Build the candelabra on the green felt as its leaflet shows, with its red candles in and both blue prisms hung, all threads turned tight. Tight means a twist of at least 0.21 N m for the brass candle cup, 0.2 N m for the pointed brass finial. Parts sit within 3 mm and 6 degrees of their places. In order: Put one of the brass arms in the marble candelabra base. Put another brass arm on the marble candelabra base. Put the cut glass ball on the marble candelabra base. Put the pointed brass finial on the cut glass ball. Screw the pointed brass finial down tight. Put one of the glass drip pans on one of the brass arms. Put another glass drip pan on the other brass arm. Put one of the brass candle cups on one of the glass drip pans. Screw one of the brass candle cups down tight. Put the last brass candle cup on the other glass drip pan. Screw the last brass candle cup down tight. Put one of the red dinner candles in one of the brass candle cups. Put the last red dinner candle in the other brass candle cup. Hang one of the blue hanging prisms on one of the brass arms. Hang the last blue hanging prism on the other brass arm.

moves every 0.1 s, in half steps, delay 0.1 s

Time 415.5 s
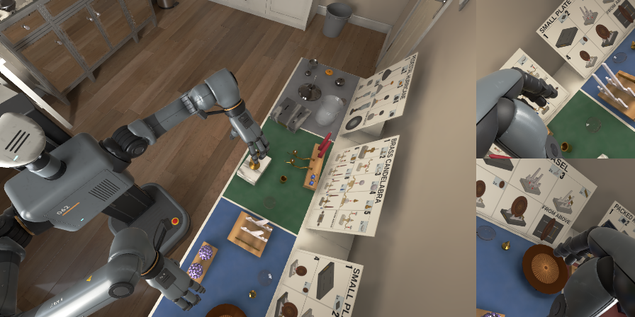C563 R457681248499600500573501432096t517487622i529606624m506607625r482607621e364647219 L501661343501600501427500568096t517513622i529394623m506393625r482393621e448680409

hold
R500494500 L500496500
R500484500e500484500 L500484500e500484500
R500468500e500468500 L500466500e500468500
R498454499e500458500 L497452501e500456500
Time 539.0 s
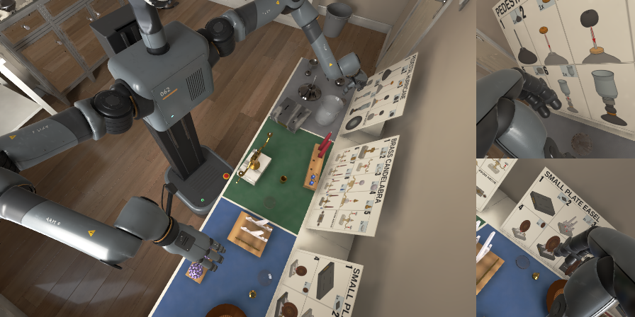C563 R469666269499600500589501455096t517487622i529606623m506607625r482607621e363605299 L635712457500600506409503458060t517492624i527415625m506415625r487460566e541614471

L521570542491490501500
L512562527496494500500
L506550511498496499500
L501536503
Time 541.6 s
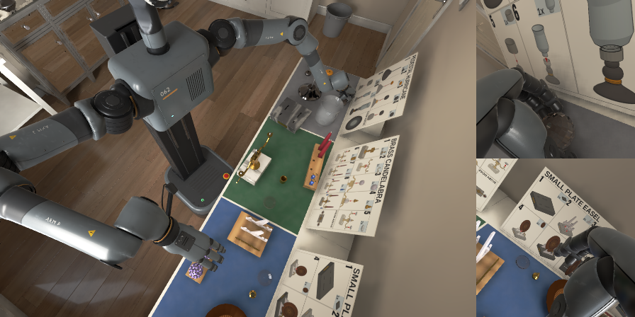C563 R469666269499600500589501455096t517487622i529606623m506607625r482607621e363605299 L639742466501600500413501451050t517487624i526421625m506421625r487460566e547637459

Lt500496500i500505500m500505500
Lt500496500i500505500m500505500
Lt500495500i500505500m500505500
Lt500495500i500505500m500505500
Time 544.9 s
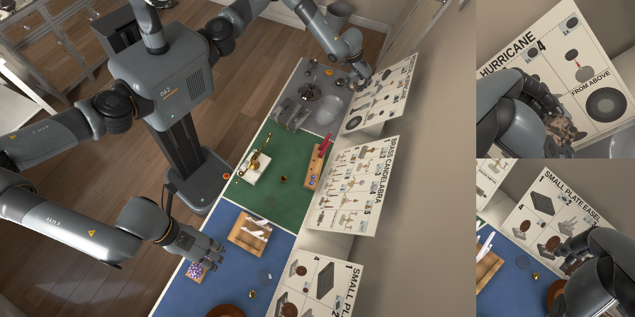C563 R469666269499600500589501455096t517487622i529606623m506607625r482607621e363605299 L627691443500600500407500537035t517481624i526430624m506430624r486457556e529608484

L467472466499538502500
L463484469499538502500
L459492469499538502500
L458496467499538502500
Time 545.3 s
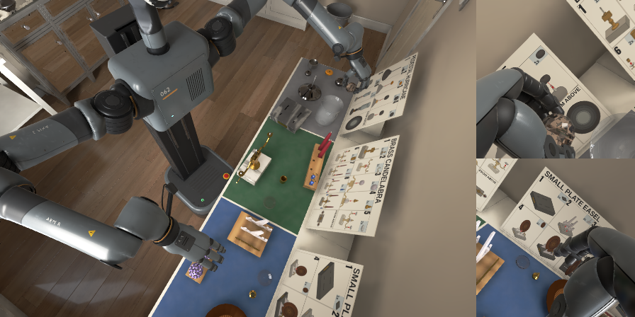C563 R469666269499600501589501455096t517487622i529606623m506607625r482607621e363605299 L619686436500600501421500562035t517481624i526430624m506430624r486457556e526607486

L458500467499538502500
L458502467500538500500
L457500468500538500500
L457498468499538502500
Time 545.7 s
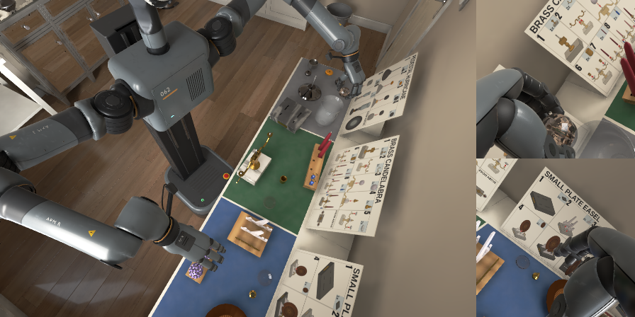C563 R469666269499600500589501455096t517487622i529606623m506607625r482607621e363605299 L610686429500600501442500581035t517481624i526430624m506430624r486457556e525607487

L457498468499538502500
L457500468499538502500
L458500467501538503500
L458500467502538501500
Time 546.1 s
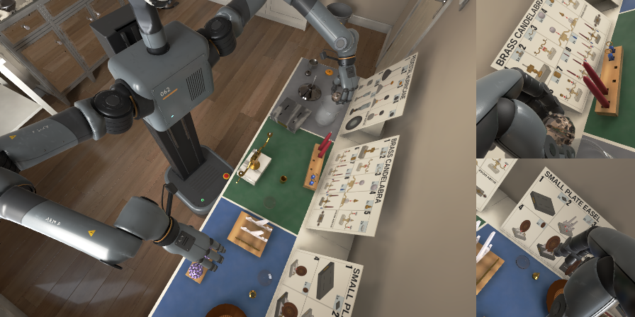C563 R469666269499600500589501455096t517487622i529606623m506607625r482607621e363605299 L601686422500600500467500595035t517481624i526430624m506430624r486457556e525607487

L458500467500538500500
L459498469499536502500
L459498469499536502500
L457500468499538502500
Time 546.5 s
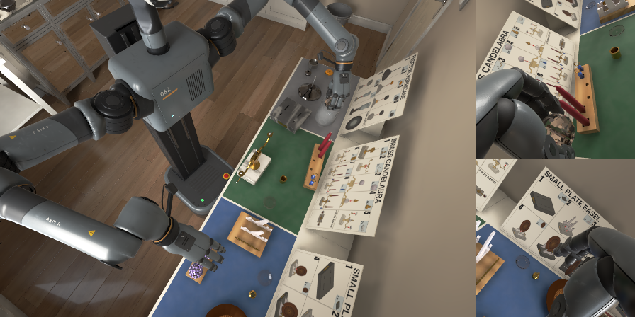C563 R469666269499600500589501455096t517487622i529606623m506607625r482607621e363605299 L592686414500600501495499600035t517481624i526430624m506430624r486457556e527606485

L457500468500538500500
L458500467500538500500
L458500467499538502500e516492478
L459500469499536502500e517490477
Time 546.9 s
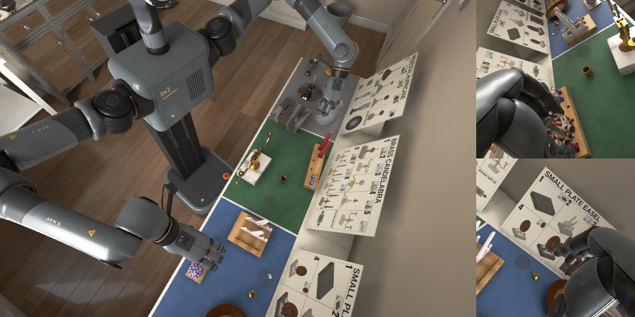C563 R469666269499600500589501455096t517487622i529606623m506607625r482607621e363605299 L583687407500600501524499597035t517481624i526430624m506430624r486457556e530606482

L460498467500536500500
L457502468502538501500
L457500468499538502500
L457498468499536502500
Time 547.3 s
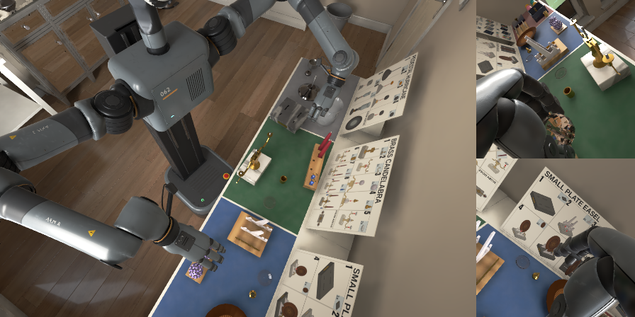C563 R469666269499600500589501455096t517487622i529606623m506607625r482607621e363605299 L573687399500600501550500586035t517481624i526430624m506430624r486457556e534604477

L457500468500536500500
L453500467500538500500
L449500467500538500500
L446500468502536501500
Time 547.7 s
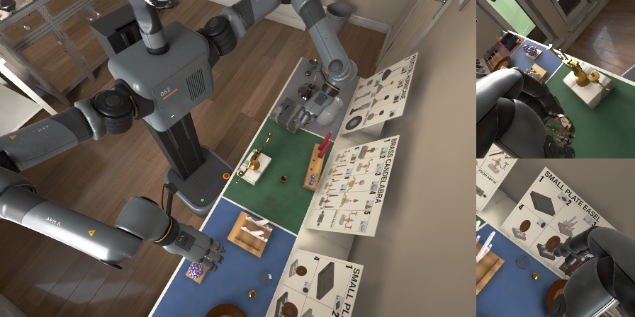C563 R469666269499600500589501455096t517487622i529606623m506607625r482607621e363605299 L564687392500600500573500569035t517481624i526430624m506430624r486457556e538604471

L442498468501536503500
L437500469499538502500e515490465
L435500468500538500500e515488461
L436500466500538500500e515492461
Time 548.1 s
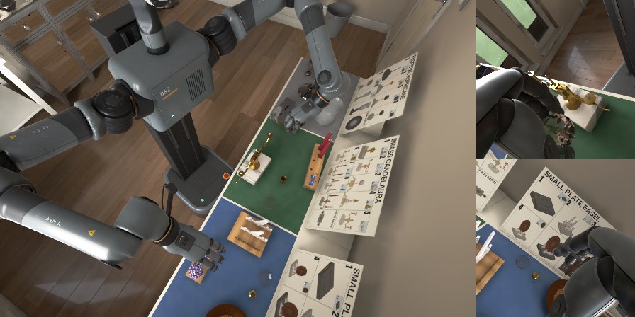C563 R469665269499600500589501455096t517487622i529606623m506607625r482607621e363605299 L551687384499600501589500545035t517481624i526430624m506430624r486457556e541602464

L436500466499536502500e514494456
L435500468499536502500
L435500468500538500500
L435500468500538500500
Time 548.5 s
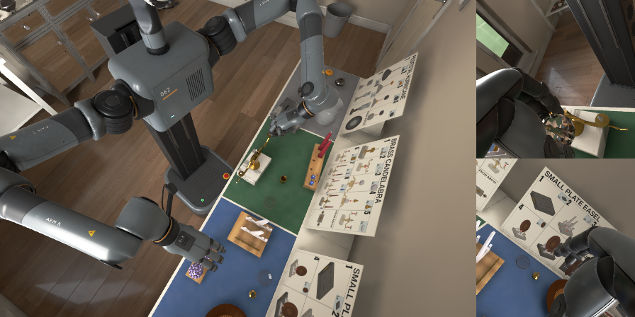C563 R469666269499600500589501455096t517487622i529606623m506607625r482607621e363605299 L537687377499600501598501519035t517481624i526430624m506430624r486457556e544601454

L435500468499536502500e510492441
L435500468499536502500
L441498470500534500500
L449502476500530500500
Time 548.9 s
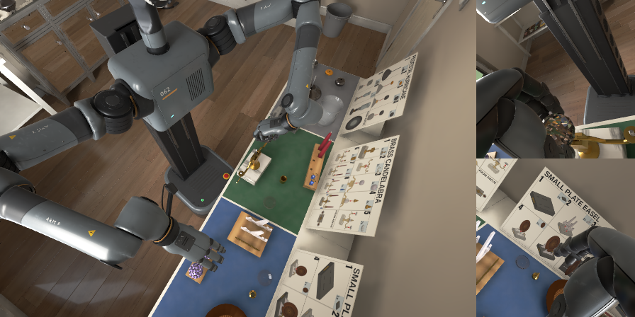C563 R469666269499600500589501455096t517487622i529606623m506607625r482607621e363605299 L523687369499600501600501491035t517481624i526430624m506430624r486457556e547600441

L460512481497522501500
L471522486497514501500
L486516492500508500500
hold
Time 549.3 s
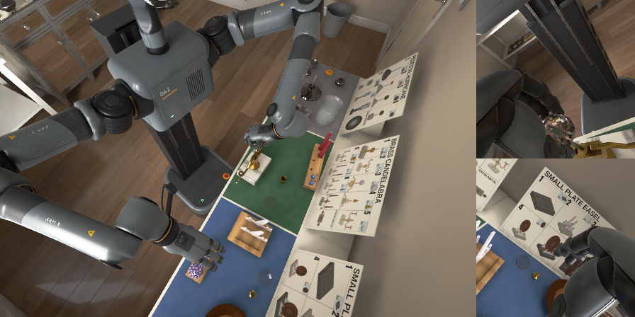C563 R469666269499600500589501455096t517487622i529606623m506607625r482607621e363605299 L515691365499600501597501476035t517481624i526430624m506430624r486457556e548601431

hold
hold
hold
hold
hold
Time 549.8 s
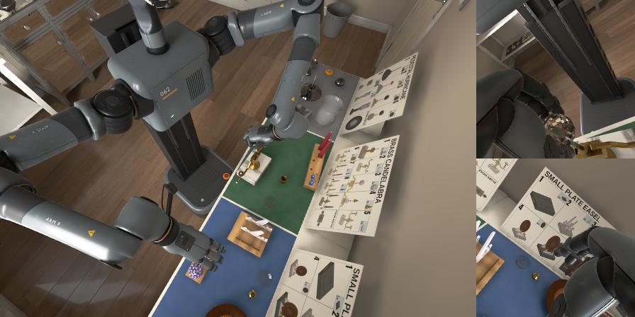C563 R469666269499600500589501455096t517487622i529606623m506607625r482607621e363605299 L515691365499600501597501475035t517481624i526430624m506430624r486457556e548602430

L501498503
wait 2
L500500500
L500502500
L498512499e499498493
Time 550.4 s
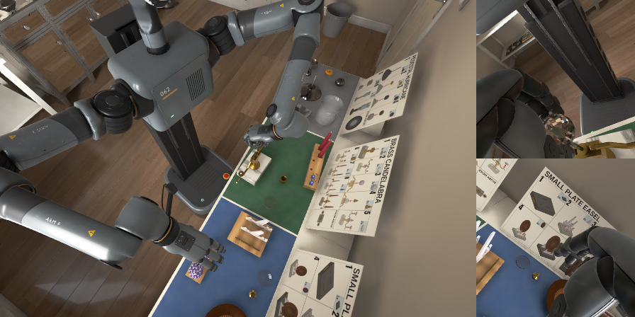C563 R469666269499600500589501455096t517487622i529606623m506607625r482607621e363605299 L515691365500600501597501475035t517481624i526430624m506430624r486457556e548601431

L498522499
hold
L500504500
hold
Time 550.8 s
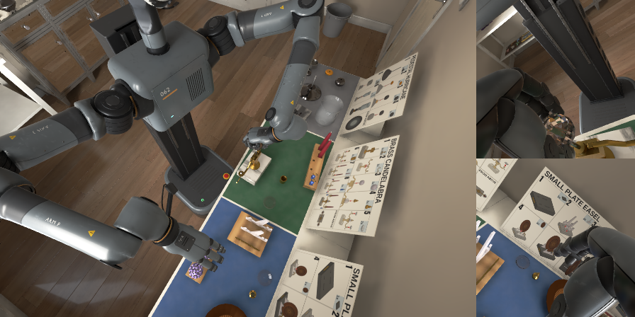C563 R469666269499600501589501455096t517487622i529606623m506607625r482607621e363605299 L515694365500600501597501475035t517481624i526430624m506430624r486457556e548602429

hold
L498502499
L500506496498500499500
L500508496497500501500
L499510497
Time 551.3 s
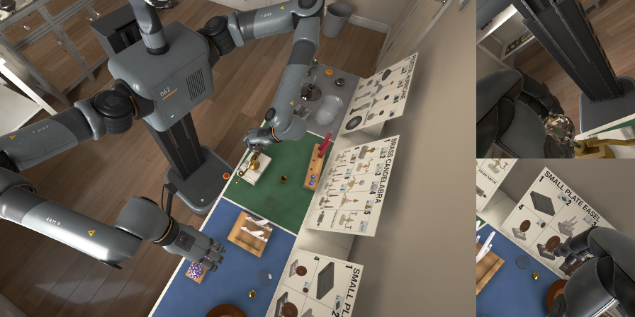C563 R469666269499600500589501455096t517487622i529606623m506607625r482607621e363605299 L515694365500600500597500475035t517481624i526430624m506430624r486457556e548602429

L499510497
L501510498
L500510500
L500510500
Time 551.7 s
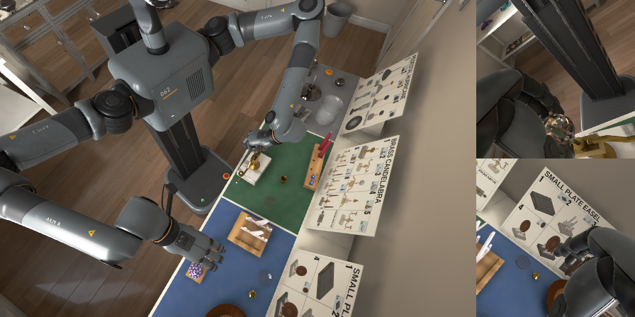C563 R469666269499600500589501455096t517487622i529606623m506607625r482607621e363605299 L515697364499600500597501475035t517481624i526430624m506430624r486457556e548604428

L500510500
L500510500
L500510500
L500510500
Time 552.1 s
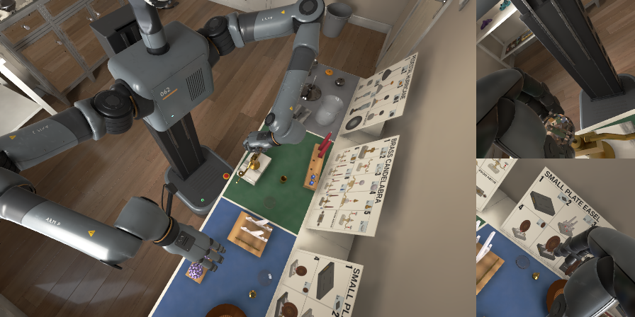C563 R469666269499600500589501455096t517487622i529606623m506607625r482607621e363605299 L515699364499600500597501475035t517481624i526430624m506430624r486457556e549605427

L500510500
L499510502
L499510502e500500496
L500510500e499498493
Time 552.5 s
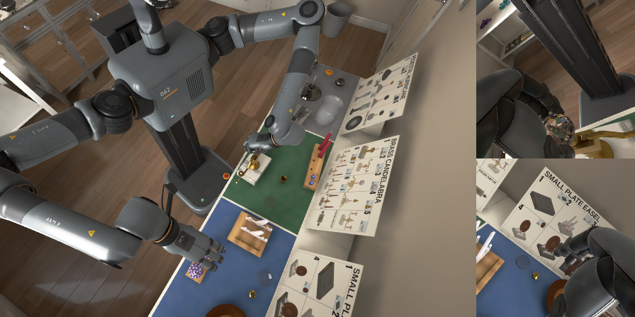C563 R469666269499600501589501455096t517487622i529606623m506607625r482607621e363605299 L515702364499600500597501475035t517481624i526430624m506430624r486457556e549607426

L500510500
L500510500
L500510500
L500510500
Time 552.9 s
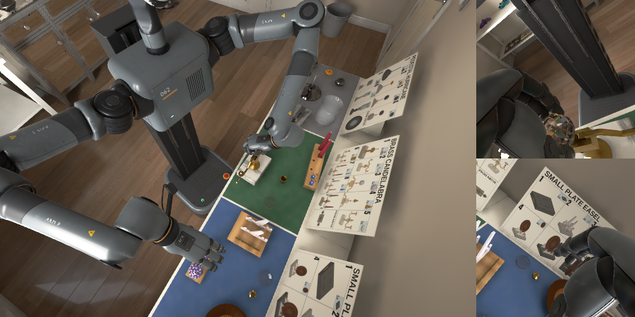C563 R469666269499600501589501455096t517487622i529606623m506607625r482607621e363605299 L515704364499600500597501475035t517481624i526430624m506430624r486457556e549607425

L500510500
L498510499
L498510499
hold
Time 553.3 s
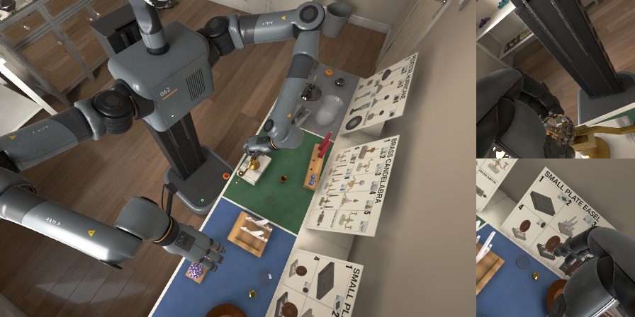C563 R469666269499600500589501455096t517487622i529606623m506607625r482607621e363605299 L515707364499600500597501475035t517481624i526430624m506430624r486457556e549608424

L500500500
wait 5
Lt500488498i500505499m500505499
L502500501t500494500i500503500m500502500
Lt500501500i500500501m500500499
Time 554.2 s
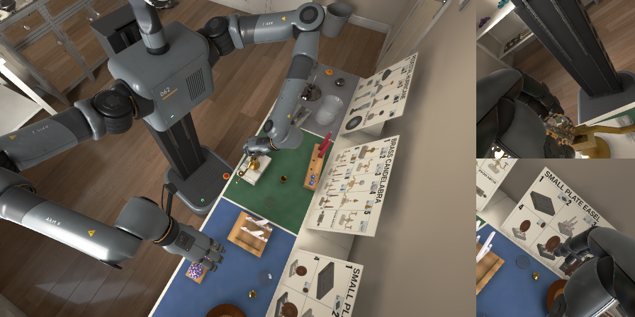C563 R469666269499600500589501455096t517487622i529606623m506607625r482607621e363605299 L515707364499600500597500475035t517481624i526430624m506430624r486457556e549609424

Li500499500m500499500
Lt500502500i500499500m500499500
Lt500502500i500498499m500498500
Lt500503500i500497500m500497500
Li500495500m500494500r500501504
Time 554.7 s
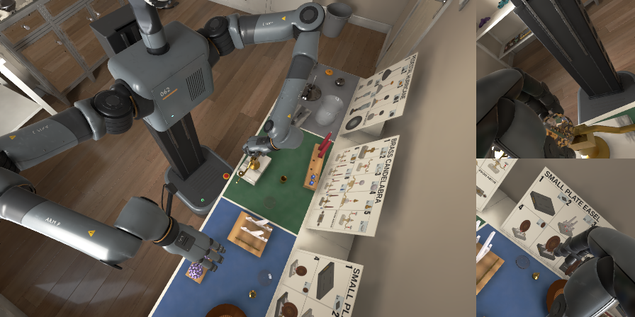C563 R469666269499600501589501455096t517487622i529606623m506607625r482607621e363605299 L515707364499600500597501475040t517484624i526427625m506428625r486457556e549609424

Lt500501500r500502506
Lt500499500r500502508
hold
Lr500500504
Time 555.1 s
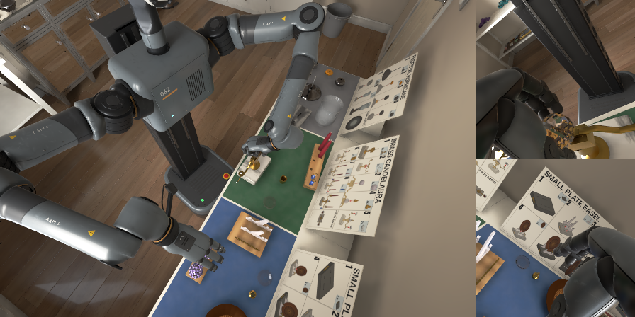C563 R469666269499600500589501455096t517487622i529606623m506607625r482607621e363605299 L515707364499600500597501475046t517485624i526423625m506422625r487460563e549609424

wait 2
Lr500500501
R502500501501502498500
R505498504504504495500
R509498508509508493500
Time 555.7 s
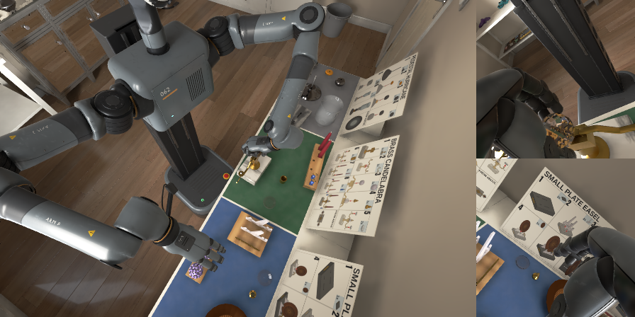C563 R469666269500600501589501455096t517487622i529606623m506607625r482607621e363605299 L515707364499600500597501475045t517484624i526423625m506422625r487460567e549609424

R513498510515512491500
R519496511519518486500
R525494513524522484500
R530492517529526482500
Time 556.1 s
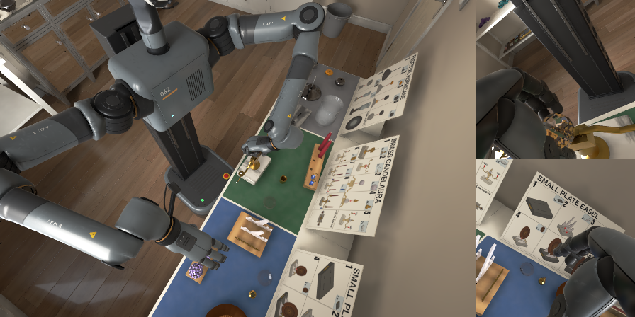C563 R473665271507599511584499446096t517487622i529606623m506607625r482607621e363605299 L515707364499600500597501475045t517484624i526423625m506422625r487460567e549609424

R532490518535530478500
R534486517539534475500
R537484516544538473500
R540480513551540472500
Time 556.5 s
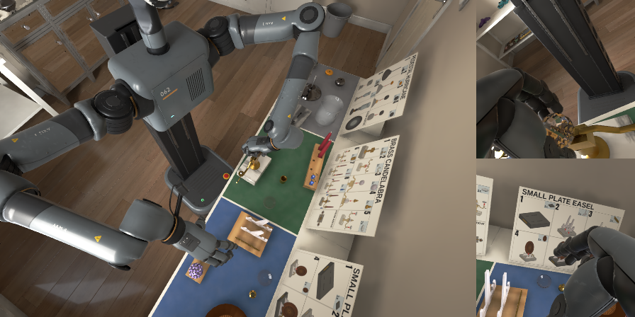C563 R480662276527591531570504429096t517487622i529606623m506607625r482607621e364606298 L515707364499600500597501475045t517484624i526423625m506422625r487460567e549609424

R541476507558544472500
R539474501563548470500
R537472494567552470500
R536470487572554470500e501516492
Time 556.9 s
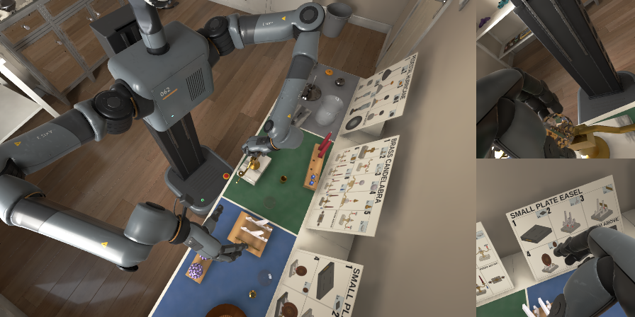C563 R490657278558564551546526415096t517487622i529606623m506607625r482607621e366607296 L515707364499600500597501475045t517484624i526423625m506422625r487460567e549609424

R531472478577556468500e501522492
R526476470581558467500e505514493
R520476459586558467500e505512493
R514482452588560468500e503516493
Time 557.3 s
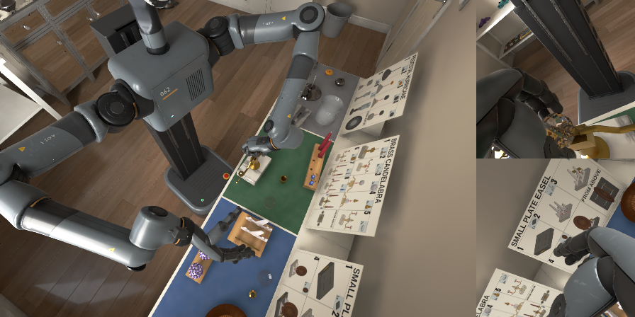C563 R498649273589518542521565427096t517487622i529606623m506607625r482607621e366611295 L515707364499600500597501475045t517484624i526423625m506422625r487460567e549609424

R507494444592560468500
R501498442596560465500
R507500449604558460500
R526494470616552452500
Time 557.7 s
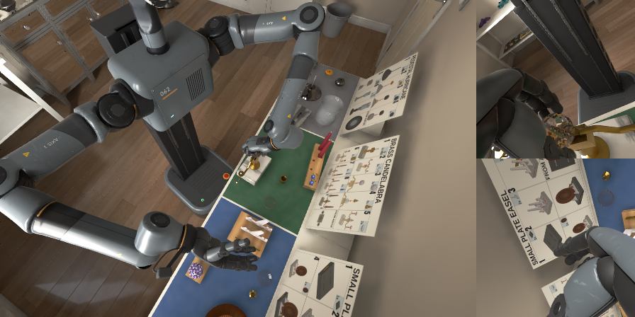C563 R501645260598480496519596478096t517487622i529606623m506607625r482607621e367614293 L515707364499600500597501475045t517484624i526423625m506422625r487460567e549609424

R546492489632546446500
R555498504643542446500e540576473
R554510512648538448500e543572477
R548514516647536452500e546574483
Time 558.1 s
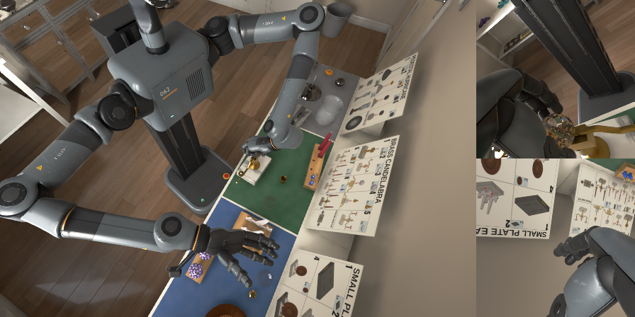C563 R509644254576481438557565550096t517487622i529606623m506607625r482607621e373627288 L515707364499600500597500475045t517484624i526423625m506422625r487460567e549609424

R541490500629540457500e545564487
R529450473592544468500e551544487
R515424461559544480500e554520486
R503420467543538490500e547502487
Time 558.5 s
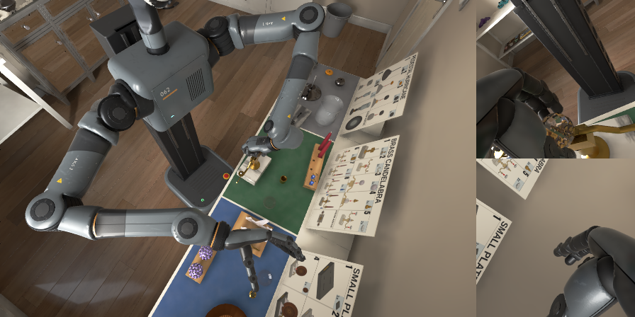C563 R517643252554529421584487553096t517487622i529606623m506607625r482607621e383640285 L515707364499600500597501475045t517484624i526423625m506422625r487460567e549609424

R497432481538532497500e546500489
R491454492540528502500e545502491
R480490496550526506500e528502495
R463538495563530505500e511512500
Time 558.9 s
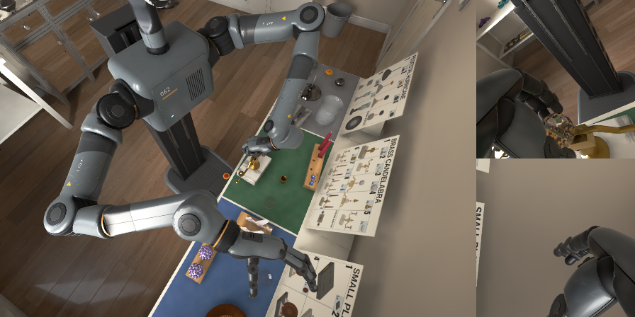C563 R516631247535554423593472522096t517487622i529606623m506607625r482607621e394641282 L515707364499600500597501475045t517484624i526423625m506422625r487460567e549609424

R445578492574536506500e493524506
R433598493575538508500e481528509 L498500499
R435592500568538509500e478526510
R443578506560534508500e481522509
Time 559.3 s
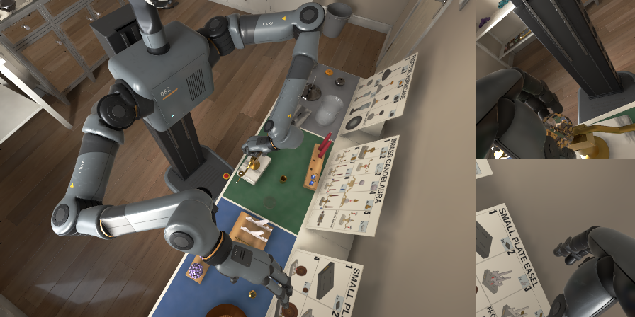C563 R504646246515588455595475483096t517487622i529606623m506607625r482607621e393645283 L515707364499600500597501475045t517484624i526423625m506422625r487460567e549609424

R452562510549530508500e483518508
R460548511538526508500e489514506
R469536511529520508500
R476524509521512507500
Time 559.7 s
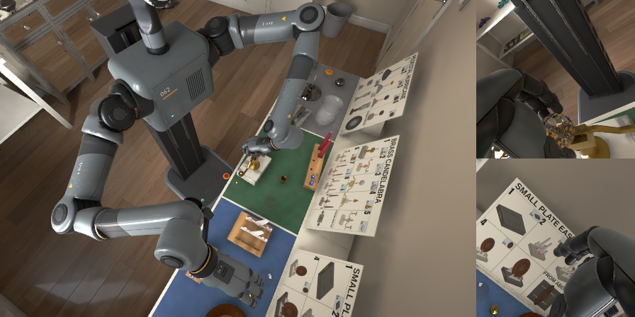C563 R493661250503599490589492454096t517487622i529606623m506607625r482607621e389649285 L515707364499600500597501475045t517484624i526423625m506422625r487460567e549609424

R487512505512506503500
R495504502
hold
hold
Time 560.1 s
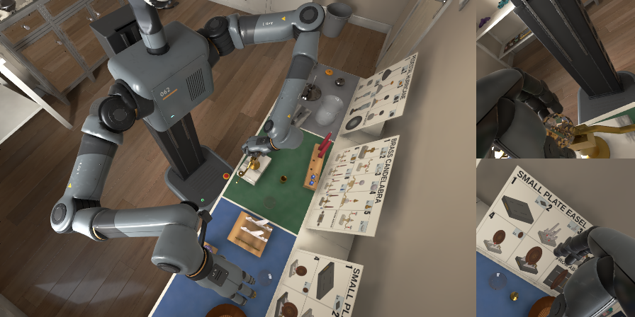C563 R489665251500600500586500449096t517487622i529606623m506607625r482607621e388650286 L515707364499600500597501475045t517484624i526423625m506422625r487460567e549609424

hold
Rr500499500
Rr502482501
Rr504452490
Rr505438462
Rr503456451
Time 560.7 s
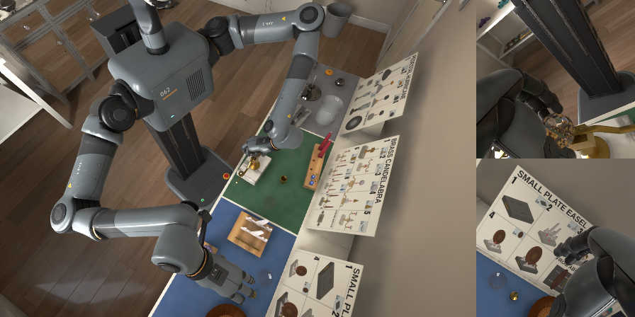C563 R489665251500600500586500449096t517487622i529606623m506607625r484585621e388650286 L515707364499600500597501475045t517484624i526423625m506422625r487460567e549609424

Rr501482462
Rr500497480
Rr500500492
R500502500t500502501i500498501m500498500r500500495 L500498500
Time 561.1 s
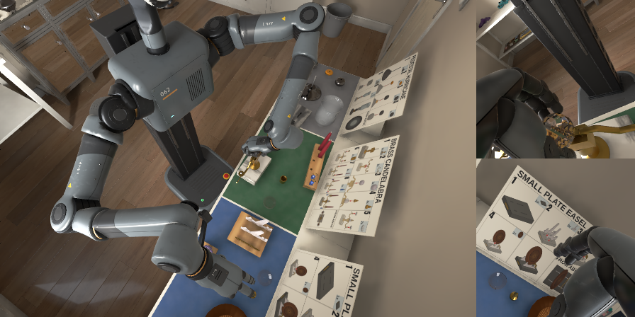C563 R489665251500600500586500449096t517487622i529606623m506607625r487540571e388650286 L515707364499600500597501475045t517484624i526423625m506422625r487460567e549609424

R503510497t500507502i499493501m500492500r500500498 L499488502
R508524492t500511502i499489501m500488500 L499474502
R514538488t500510501i499488500m500488500 L500460500
R519550486500502500500t500512500i499489500m500488500 L500448500500502500500
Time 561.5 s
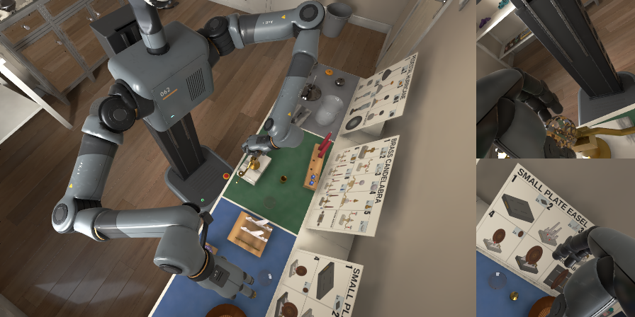C563 R490667250500600500586500449089t517493624i528598625m506600625r487540567e388651286 L515704364499600500597500475045t517484624i526423625m506422625r487460567e549608425

R523566482t500510500i499488500m500488500 L499440502e493470517
R525576478500500500500t500510500i499488500m500488500 L499434502e490466518
R527584477t500512500i499489500m500488500 L500438500
R530590476t500510500i500495500m500495500 L500444500
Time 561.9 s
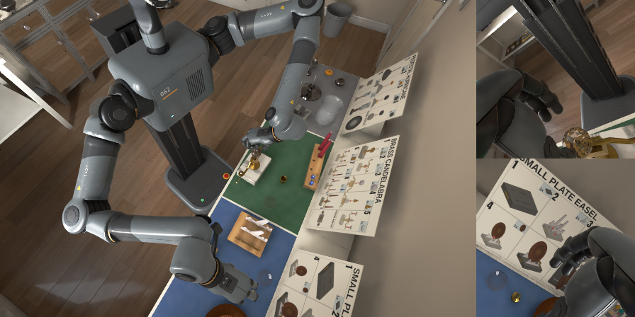C563 R495681246500600500586500448061t517507624i527583625m506584625r487540567e392656287 L514691364499600499597500474045t517484624i526423625m506422625r487460567e548601430

R533590475t500508500i500496500m500495500 L499456502
R533590475t500504499i500496499m500496499r500500499 L502470501
R531590474t500499500i500498500m500498500r500500501 L500484500502500501500
R531590474t500502500i500498500m500498500r500501500
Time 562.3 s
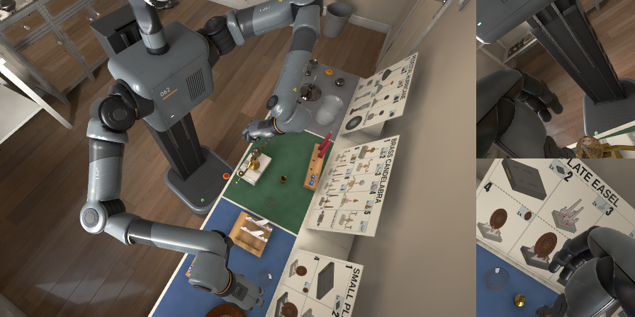C563 R501701241500600501586501448043t517517624i526576625m506576624r487540567e399663289 L514682364499600499597501474045t517484624i526423625m506422625r487460567e547598433

R530584476t499500500i500501500m500501500r500500501
R527578479t500501500i500501500
R518568484m500501500
R513558490
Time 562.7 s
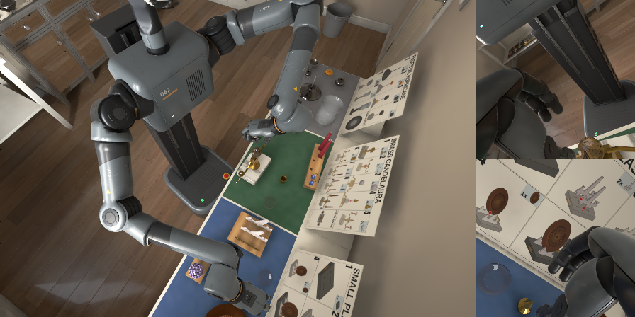C563 R508720236500600501586501449042t517518624i526576624m506576624r487540567e409668292 L514681364499600500597501474045t517484624i526423625m506422625r487460567e547598433

R507542494r500500499
R501530498
R500516500
hold
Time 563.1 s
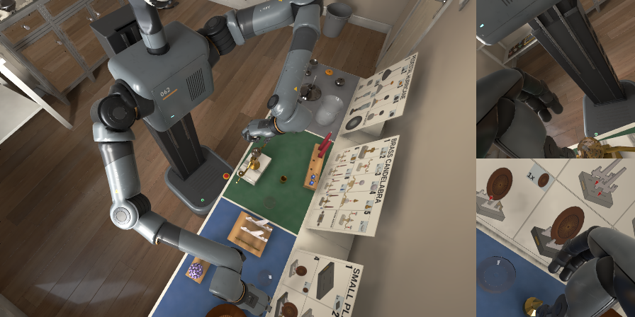C563 R509730234500600500586500449042t517517624i526576625m506576624r487540567e414670294 L514681364499600500597501474045t517484624i526423625m506422625r487460567e547598433

hold
hold
hold
R496506498
R494514498
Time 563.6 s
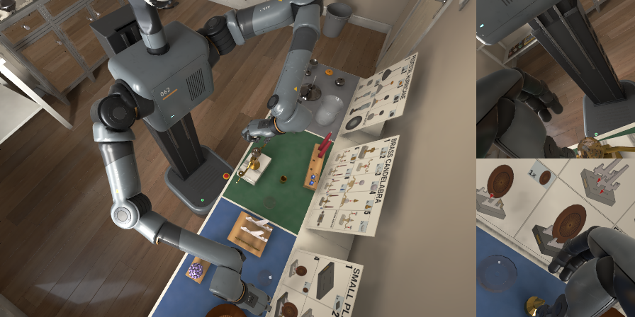C563 R509730234500600500586500448042t517517624i526576625m506576624r487540566e414671294 L514681364499600500597501474045t517484624i526423625m506422625r487460567e547598433

R494522499
R496530498
R498536499
R500538500
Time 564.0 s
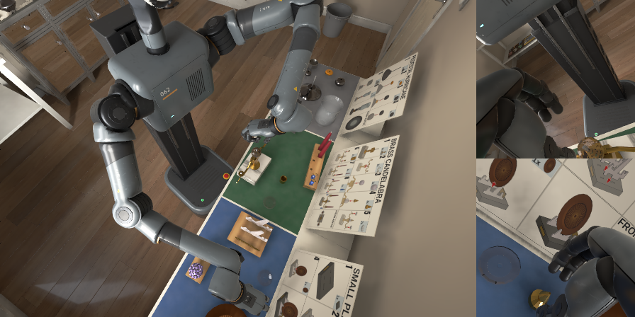C563 R508736234500600500586500448042t517517624i526576625m506576624r487540566e414672295 L514681364499600500597501474045t517484624i526423625m506422625r487460567e547598433

R500536500
R500530500
R500522500
R500516500
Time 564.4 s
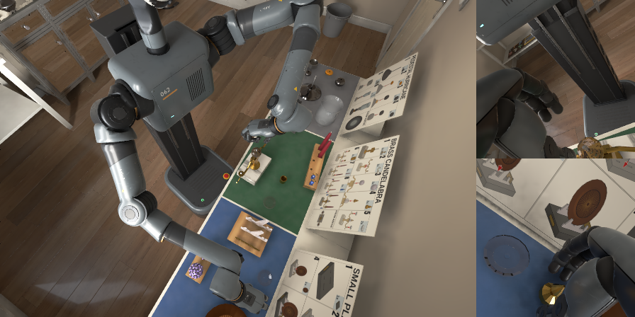C563 R508743234500600500586500448042t517517624i526576625m506576624r487540566e417674297 L514681364499600500597501474045t517484624i526423625m506422625r487460567e547598433

hold
hold
hold
Rt500505500i500495500m500495500
hold
